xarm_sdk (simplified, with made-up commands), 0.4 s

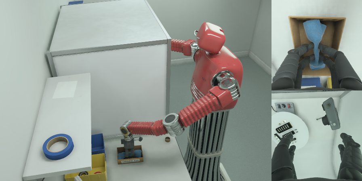R 477 -261 313, 0 0 -100, 0 100 0, 126, tips 18 -74 147, 18 74 147, -18 74 147, -18 -74 147. L 585 127 23, 0 0 -100, 6 100 0, 4, tips 18 8 147, 18 -12 147, -18 -9 147, -18 11 147. Camera 648 1299 1365, -9 -81 -58, -99 15 -5
right.set_servo_cartesian([477.2, -260.7, 313.4, -180.0, -0.1, 180.0])
right.set_gripper_position(850)
right.move_thumb(18.4, -73.8, 146.7)
right.move_index(18.4, 73.6, 146.7)
right.move_middle(-18.4, 73.6, 146.7)
right.move_ring(-18.4, -73.6, 146.7)
left.set_servo_cartesian([585.0, 127.0, 22.8, -179.9, 0.2, 176.8])
left.set_gripper_position(29)
left.move_thumb(18.0, 8.1, 146.8)
left.move_index(18.4, -12.2, 146.9)
left.move_middle(-18.4, -9.0, 146.5)
left.move_ring(-18.4, 10.7, 146.9)

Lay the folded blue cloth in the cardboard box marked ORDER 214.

right.set_servo_cartesian([477.3, -260.7, 313.3, -180.0, 0.0, 180.0])
left.set_servo_cartesian([584.7, 126.6, 8.8, -179.9, 0.2, 176.7])
left.set_gripper_position(14)
left.move_thumb(18.1, 6.5, 145.9)
left.move_index(18.4, -11.0, 146.6)
left.move_middle(-18.4, -6.7, 145.6)
left.move_ring(-18.4, 8.5, 145.9)
